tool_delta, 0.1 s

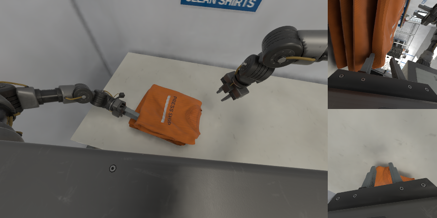R 293 470 352, -8 98 19, 37 21 -90, 36. L -145 547 270, 89 30 -35, 28 -95 -11, 44. Base. Head 5 60. Camera 642, 0 87 50, 100 0 0

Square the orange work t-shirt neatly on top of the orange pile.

R500500500 L500501504 B500500500 E500500
